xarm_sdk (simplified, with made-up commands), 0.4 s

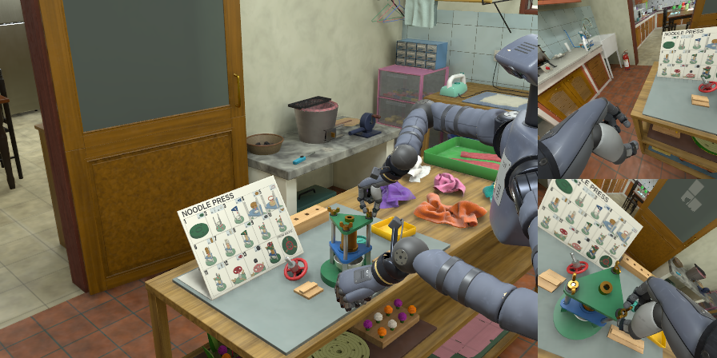R 456 -190 228, 1 1 -100, 82 -57 0, 9, tips 15 30 125, 15 63 125, 6 43 74, -10 40 66, -21 39 59. L 441 301 234, 7 -42 -91, -99 -17 0, 15, tips 15 -26 124, 15 -68 125, 7 -43 74, -10 -40 66, -22 -39 59. Base. Camera 317 1412 978, 25 -89 -37, -97 -26 -3
right.set_servo_cartesian([456.0, -190.2, 228.4, -179.9, -0.7, 55.5])
right.set_gripper_position(76)
right.move_thumb(14.8, 29.6, 125.0)
right.move_index(15.4, 63.0, 125.1)
right.move_middle(6.3, 43.4, 74.1)
right.move_ring(-9.8, 40.3, 66.1)
right.move_little(-21.5, 39.1, 59.5)
left.set_servo_cartesian([441.4, 300.6, 234.4, 179.9, -25.0, -80.0])
left.set_gripper_position(133)
left.move_thumb(15.0, -25.6, 124.1)
left.move_index(15.2, -68.0, 125.5)
left.move_middle(6.6, -43.5, 73.7)
left.move_ring(-9.6, -39.9, 66.1)
left.move_little(-21.6, -39.1, 59.2)
base.move(0.0, 0.0, 0.0)

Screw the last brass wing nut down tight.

right.set_servo_cartesian([456.8, -190.6, 232.1, -180.1, -0.2, 33.2])
right.set_gripper_position(55)
right.move_thumb(16.1, 30.9, 124.7)
right.move_index(15.2, 61.9, 124.8)
right.move_middle(6.3, 43.4, 73.9)
right.move_ring(-9.8, 40.4, 65.8)
right.move_little(-20.6, 38.4, 59.5)
left.set_servo_cartesian([441.0, 300.6, 234.4, 179.9, -25.0, -80.0])
left.set_gripper_position(135)
left.move_thumb(15.3, -26.0, 123.9)
left.move_index(15.3, -67.5, 125.3)
left.move_middle(6.6, -43.5, 73.9)
left.move_ring(-9.7, -39.9, 66.1)
left.move_little(-21.4, -39.1, 59.3)
base.move(-0.1, 0.1, 0.0)
